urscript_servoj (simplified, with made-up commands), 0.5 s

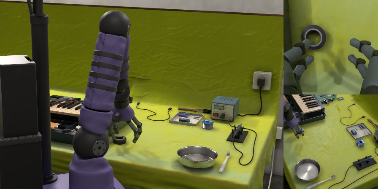R joints -11 12 47 134 -32 23 128, 304 322 45, 22 23 -95, 72 -69 0, 73, tips 19 -45 147, 18 45 147, -18 45 147, -18 -45 147. Torso joints 349. Camera -348 -1314 672, 39 89 -25, 92 -40 2
servoj([-0.1921, 0.2031, 0.8252, 2.3328, -0.5528, 0.3947, 2.2341])
rq_move(107)
set_thumb([0.019, -0.045, 0.147])
set_index([0.018, 0.045, 0.147])
set_middle([-0.018, 0.045, 0.147])
set_ring([-0.018, -0.045, 0.147])
set_torso([0.349])

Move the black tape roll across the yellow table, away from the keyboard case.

servoj([-0.4160, 0.1980, 0.6772, 2.2629, -0.6426, 0.5474, 2.7311])
rq_move(103)
set_thumb([0.019, -0.046, 0.146])
set_index([0.018, 0.046, 0.147])
set_middle([-0.018, 0.046, 0.147])
set_ring([-0.018, -0.046, 0.146])
